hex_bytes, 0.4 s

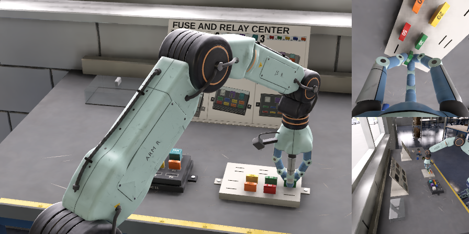R 255 802 1171, 0 100 0, 22 0 97, 7, tips 0 -15 147, 8 6 146, -7 6 146. Base. Camera 844, -1 47 88, 100 3 0

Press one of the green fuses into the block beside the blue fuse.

8007FF7A7800800800D6D8008CA77472978472C8E1777727800800800
